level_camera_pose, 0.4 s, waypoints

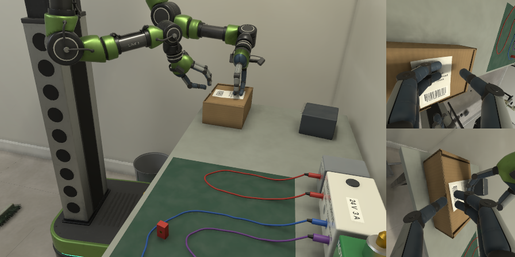R 56 389 1140, 79 61 4, 60 -76 -24, 12, tips 0 -15 145, 12 14 146, -12 15 147. L 169 393 1085, -11 87 -48, -27 -49 -83, 34, tips 0 26 146, 12 -25 146, -12 -25 146. Base. Camera 504, 1 45 89, 100 -2 0
R514597535579561504560424476012t500500500i500500500m500500500 L542598521489587452473451417034t500500500i500500500m500500500 B500500500

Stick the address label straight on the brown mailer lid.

R514597535580560504559423476014 L542601522488587452473450417055i500480503m500480503
